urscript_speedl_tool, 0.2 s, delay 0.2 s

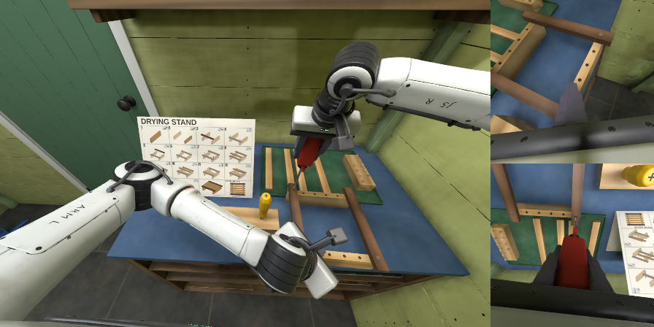R 176 319 357, 6 94 34, -98 0 19, 42. L 200 480 146, 56 77 29, 46 0 -89, 0. Base. Head 5 45. Camera 1357, 0 71 71, 100 0 0

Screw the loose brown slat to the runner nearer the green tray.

speedl(in_tool([0.010, 0.004, 0.023, 0.00, 0.00, 0.00]), a=5) # right
rq_move(192) # right
speedl(in_tool([0.000, 0.000, 0.000, 0.00, 0.00, 0.00]), a=5) # left
rq_move(255) # left
set_base([0.000, 0.000, 0.00])
set_head([0.00, 0.00])
